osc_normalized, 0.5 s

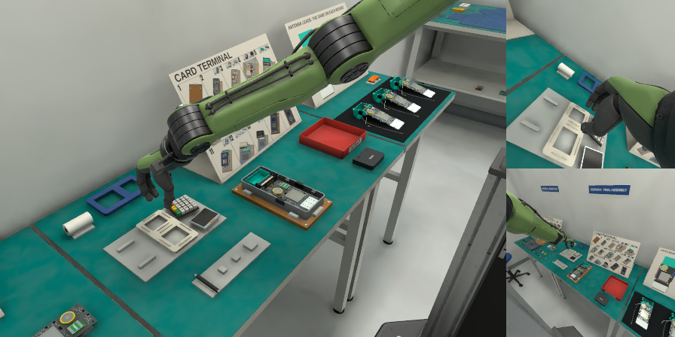R 427 -641 915, -1 0 -100, 2 -100 0, 33, tips 15 23 125, 24 71 125, 6 71 125, -10 40 66. Base. Camera 804 -77 1443, -63 -52 -57, -64 77 0

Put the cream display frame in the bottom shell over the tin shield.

[0.003, 0.000, -0.145, 0.000, 0.000, 0.000, 0.30, 0.000, 0.000, 0.000, 0.000, 0.000, 0.000, 0.000, 0.000, 0.000, 0.000, 0.000, 0.000, 0.000, 0.000, 0.000]
